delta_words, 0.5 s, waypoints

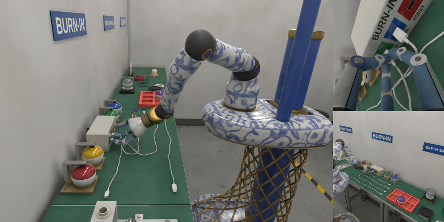R -202 486 871, -83 55 -1, 55 83 1, 5, tips 0 -5 142, 13 1 146, -13 1 146. Base. Camera 535, 1 37 93, 100 -4 0

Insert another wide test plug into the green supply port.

R left 7 up 1 tipaway 0 close 5t500504498i478494488m522494488 B500500500
